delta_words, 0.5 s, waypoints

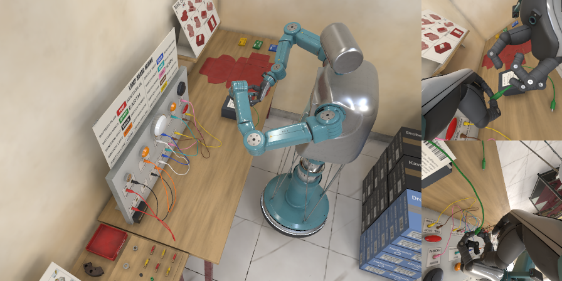R 178 1062 1184, -98 -1 -20, 14 71 -70, 13, tips 18 27 106, 17 67 108, 6 43 74. L 127 1106 1179, 0 100 0, 20 0 -98, 1, tips 18 -35 106, 19 -56 108, 7 -44 63. Base. Camera 1329, 0 77 64, 100 0 0

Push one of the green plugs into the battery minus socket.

R left 39 down 35 near 8 tipnear 1 tipleft 8 open 1t500500500i500500500m500500501 L right 0 close 1t500494498i501507496m500499500 B500500500
